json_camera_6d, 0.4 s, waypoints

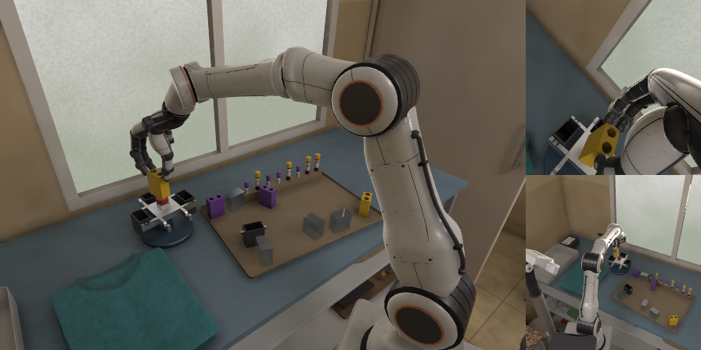R -288 -11 915, -3 85 53, -83 -32 46, 45, tips 21 32 176, 34 98 178, 8 99 178, -15 61 79, -31 60 72. Base. Camera 709, 1 -85 -52
{"arm": {"position": [-0.288, -0.011, 0.915], "rotation": [-0.559, 0.426, -0.711, -0.828, -0.317, 0.462], "gripper": 0.045, "thumb": [0.021, 0.032, 0.176], "index": [0.034, 0.098, 0.178], "middle": [0.008, 0.099, 0.178], "ring": [-0.015, 0.061, 0.079], "little": [-0.031, 0.060, 0.072]}, "base": [0.000, 0.000, 0.000]}

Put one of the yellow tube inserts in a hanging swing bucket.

{"arm": {"position": [-0.347, 0.018, 0.912], "rotation": [-0.721, 0.362, -0.591, -0.693, -0.407, 0.596], "gripper": 0.031, "thumb": [0.023, 0.054, 0.171], "index": [0.033, 0.087, 0.175], "middle": [0.008, 0.088, 0.175], "ring": [-0.015, 0.062, 0.079], "little": [-0.031, 0.059, 0.072]}, "base": [0.000, 0.000, 0.000]}
